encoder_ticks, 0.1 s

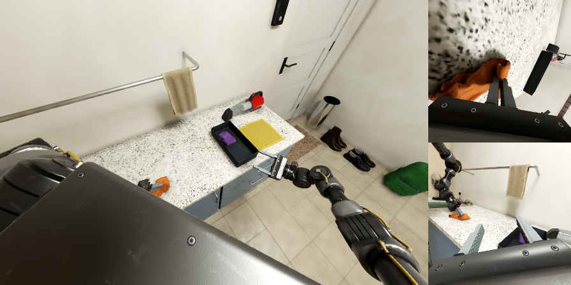R joints 41 14 -48 44 -64 48 157, 539 -10 439, 0 100 9, 93 -3 38, 70. L joints 13 69 -112 103 56 -8 -37, 257 419 290, 72 -28 -64, 60 -23 77, 6. Torso joints 937. Base. Head 25 52. Camera 118 32 1039, 56 26 -79, 42 -91 0
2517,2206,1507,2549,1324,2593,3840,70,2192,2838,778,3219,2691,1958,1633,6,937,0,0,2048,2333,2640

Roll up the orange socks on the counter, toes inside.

2519,2205,1505,2546,1325,2596,3839,70,2168,2816,782,3189,2732,1971,1639,4,937,0,0,2048,2332,2640
